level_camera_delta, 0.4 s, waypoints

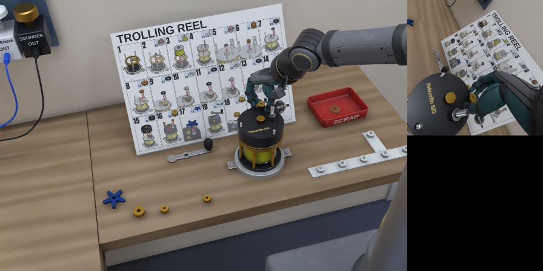R 92 699 795, 2 100 -1, -69 2 72, 22, tips 13 22 104, 20 57 105, 6 57 105. Base. Camera 1658, -4 70 71, 100 6 0

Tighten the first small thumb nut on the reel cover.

R501498502499386502499t500500500i500499500m500500500 B500500500
